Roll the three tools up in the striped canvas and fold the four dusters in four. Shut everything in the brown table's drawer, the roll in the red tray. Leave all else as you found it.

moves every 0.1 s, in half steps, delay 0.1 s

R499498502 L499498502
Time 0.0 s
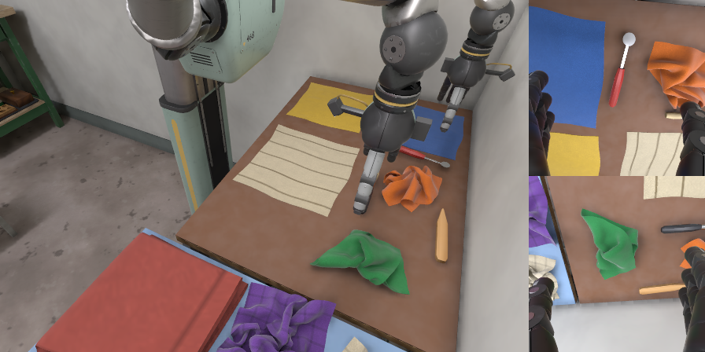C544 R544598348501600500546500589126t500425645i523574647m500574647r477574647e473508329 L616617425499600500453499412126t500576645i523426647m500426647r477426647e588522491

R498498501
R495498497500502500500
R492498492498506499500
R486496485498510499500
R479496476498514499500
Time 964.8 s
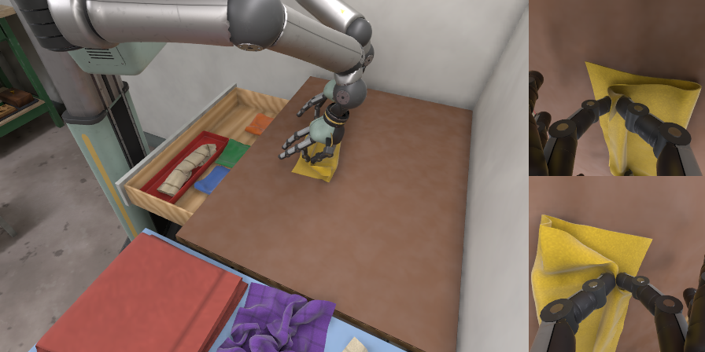C544 R529649419471595512405470504000t500490646i523589640m500506648r477578645e491542381 L543650463463593492585530456000t500508646i523422645m500492648r477423645e506548499

L491502504501500502500
hold
hold
hold
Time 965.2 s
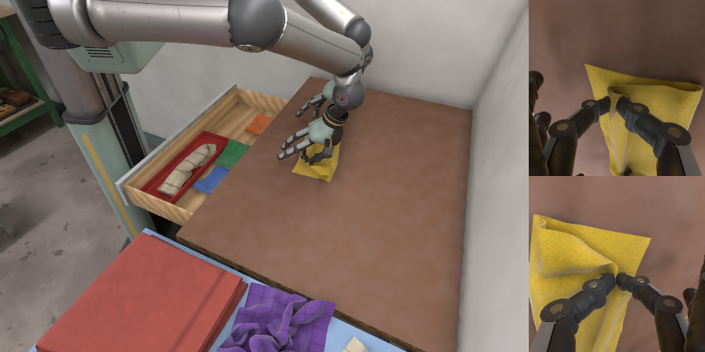C544 R529650420470595512405469503000t500490646i523589640m500506648r477578645e491543381 L542651463462592492585531457000t500508646i523422645m500492648r477423645e506548499

hold
R498498501
R499498502 L495498503
hold
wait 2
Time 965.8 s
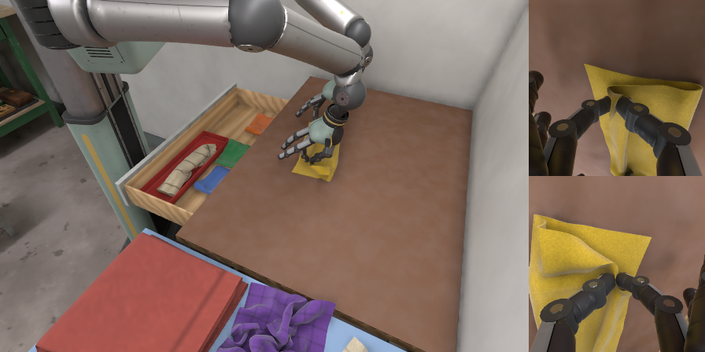C544 R529650420470595512405469503000t500490646i523589640m500506648r477578645e491543382 L542651463462592492585531457000t500508646i523422645m500492648r477423645e506548499

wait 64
R496498499t500509496m500487494r500501500 L494500502499500498500t500484492i500499500m500526486r500499499
Rt500502498i500505497m500496497r500508497 Lt500493495i500492496m500515491r500491496
R496498499t500492499i500508494m500510499r500515492 L495498503499500498500t500508498i500486492m500496497r500486492
R493498498498500499500t500486499i500513489m500517499r500518489 L495498503497500497500t500516499i500483490m500486498r500481489
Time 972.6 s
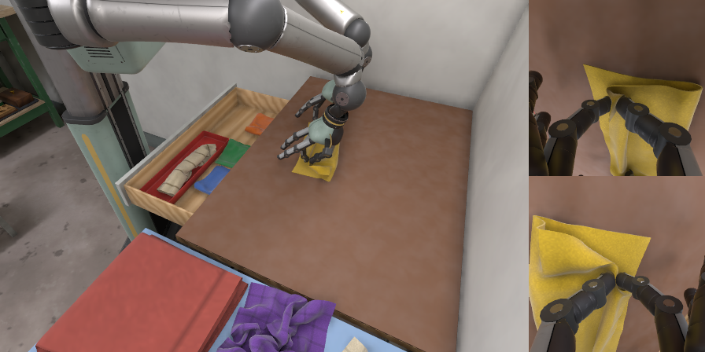C544 R529650420470595512405469503000t500490646i523589640m500506648r477580644e491543382 L542651463463593492585530456000t500508646i523420644m500492648r477421644e506548500

Rt500485499i500512490m500518499r500515490 Lt500518500i500484489m500484500r500485490
R496496499t500490500i500510491m500512500r500512491 Lt500513501i500487490r500488491
R496498499m500505500r500507494 L496498499499500498500t500506500i500494495m500494500r500494494
R495498497i500504496 Lm500499500
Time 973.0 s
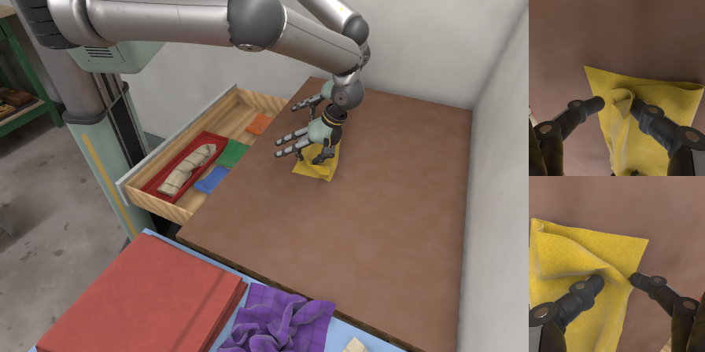C544 R528650419471595511405470504027t500477645i523598633m500522646r477599632e491542381 L542651463464593491585528456027t500523645i523402633m500478647r477402633e507547503

L494498502499500498500i500496497
R496498501499502498500r500503497 Li500498498
hold
R498498501500500500500 Lr500496496
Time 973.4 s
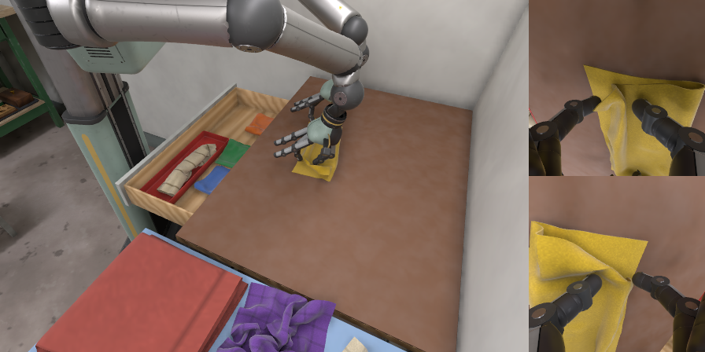C544 R528650419471595511405470504030t500475645i523598633m500523646r477600632e490542380 L541651463466593491586527456030t500525645i523398630m500477646r477402633e507547505

Ri500504496 Li500498498
Li500497497
L497500503
R494498500499500498500 L493500506499502496500r500496496
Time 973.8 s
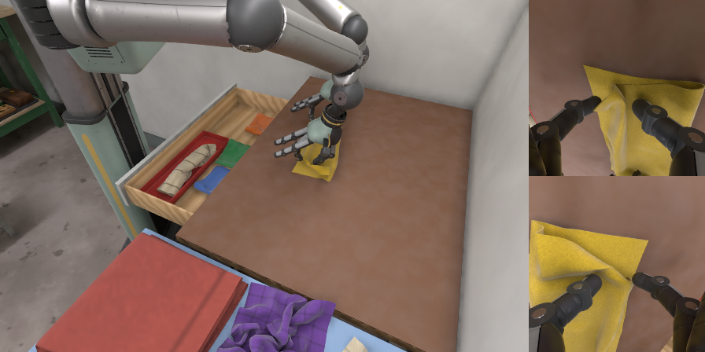C544 R528650419471595511405470504030t500475645i523598633m500523646r477600631e491542380 L541651463466593491586527456030t500525645i523399631m500477646r477402633e507547505

R492496500500500494500i500504496 L488500511498502494500
R491492498499500490500 L484500517499500490500
R489488499499500488500 L480500520498500486500
R487486499498500486500 L478500520496502485500r500496496
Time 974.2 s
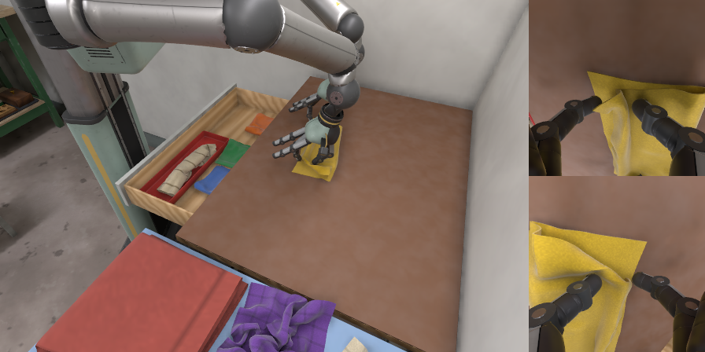C544 R527649419475596511403474504030t500475645i523598634m500523646r477600631e490541376 L540652465470595491586523455030t500525645i523399631m500477646r477402634e507545512

R487484497500498485500i500504496 L478500520496502485500
R488482495500496485500 L480500518498500484500
R490480492498498486500 L481496515498498484500e495502553
R492476492499496488500 L483488513496496486500r500496497
